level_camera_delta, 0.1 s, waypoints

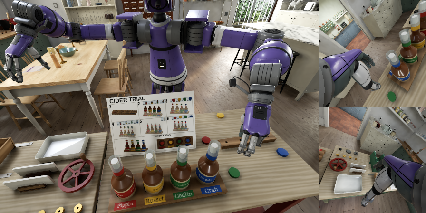R -518 233 537, 0 100 0, -36 0 -93, 96, tips 15 -12 123, 21 106 124, 4 106 125, -13 107 122. L 260 395 295, 1 100 -2, 35 1 94, 57, tips 15 -11 125, 24 -83 125, 6 -83 125, -10 -40 66. Base. Camera 643, -2 62 78, 100 4 0

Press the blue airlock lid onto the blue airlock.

R500500500t500500500 L558531507501481501501t500500500i500500500m500500500r500500500 B500500500
